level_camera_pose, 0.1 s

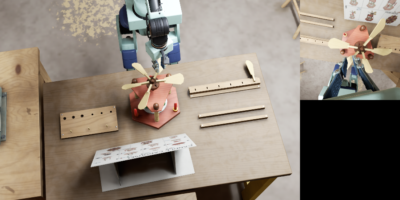R -18 1464 849, 0 100 -1, -84 -1 -55, 22. Base. Camera 1747, -4 90 43, 100 4 0
R496866462500600499416499445022 B500500500

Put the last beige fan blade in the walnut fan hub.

R509871467500600498414499450023
